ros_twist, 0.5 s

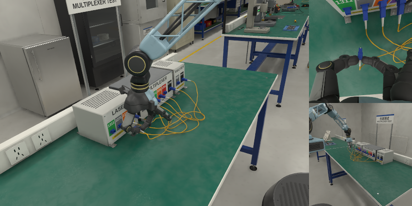R 831 336 93, 11 -3 -99, -44 -90 -2, 6, tips 0 -16 156, 30 126 155, 0 13 159, -30 126 156. Camera 515 1005 585, 31 -83 -46, -95 -32 -7

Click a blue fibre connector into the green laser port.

twist: {linear: {x: 0.088, y: 0.001, z: -0.038}, angular: {x: -0.08, y: 0.10, z: 0.26}}
gripper: {position: 0.000}
thumb: {thumb_x: 0.000, thumb_y: 0.000, thumb_z: 0.000}
index: {index_x: 0.000, index_y: 0.000, index_z: 0.000}
middle: {middle_x: 0.000, middle_y: 0.000, middle_z: 0.000}
ring: {ring_x: 0.000, ring_y: 0.000, ring_z: 0.000}
